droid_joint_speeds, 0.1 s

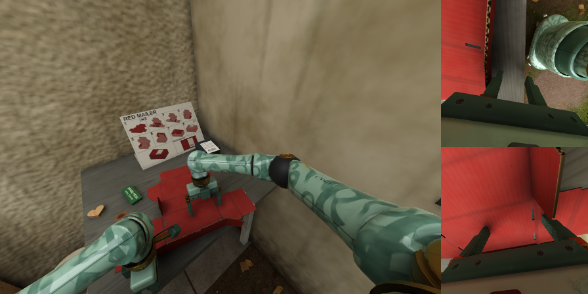R joints 77 23 -85 70 118 -109 83, 513 -142 17, -24 1 -97, -2 -100 0, 110. L joints 57 24 -72 114 102 -130 36, 371 66 28, -2 0 -100, -100 2 2, 47. Torso joints 302. Base. Head -26 34. Camera 159 -38 557, 75 -36 -55, -43 -90 0

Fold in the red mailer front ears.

[0.00, 0.00, 0.00, 0.00, 0.00, 0.00, 0.00, 0.00, 0.08, -0.08, 0.10, -0.31, 0.00, 0.05, -0.27, 0.57, 0.000, 0.000, 0.000, 0.00, 0.00, 0.00]
